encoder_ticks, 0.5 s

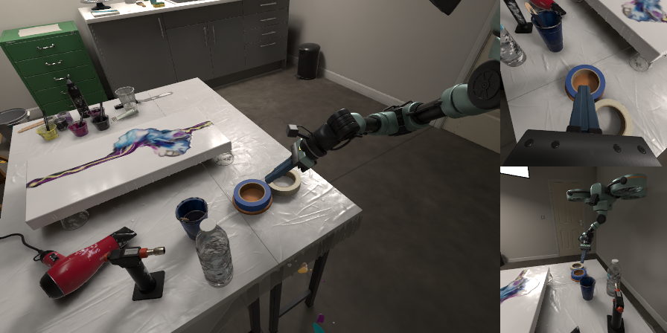R joints 72 46 -97 130 -157 77 38, 514 52 836, 69 15 -71, 20 -98 -1, 0. Torso joints 501. Camera 430 580 1349, 19 -73 -66, -97 -22 -4
2873,2569,948,3528,258,2922,2480,0,501

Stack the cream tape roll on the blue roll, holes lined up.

3056,2614,823,3573,321,2802,2384,46,501
